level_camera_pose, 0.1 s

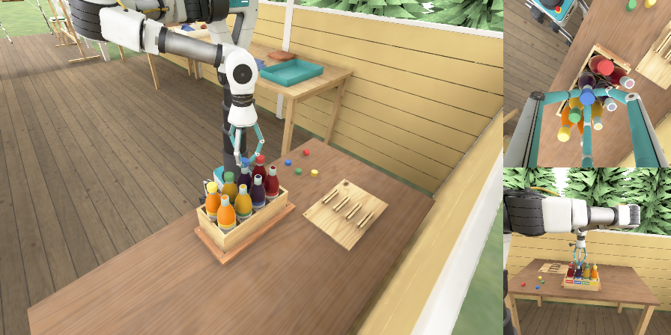R -18 487 594, 2 100 -2, 67 -3 -74, 25, tips 0 -19 198, 16 10 200, -16 10 199. Base. Camera 721, 1 66 76, 100 -2 0
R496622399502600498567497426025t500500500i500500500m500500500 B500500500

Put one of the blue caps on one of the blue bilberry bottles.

R496623399502600498567497426010t500519494i474485488m527485489
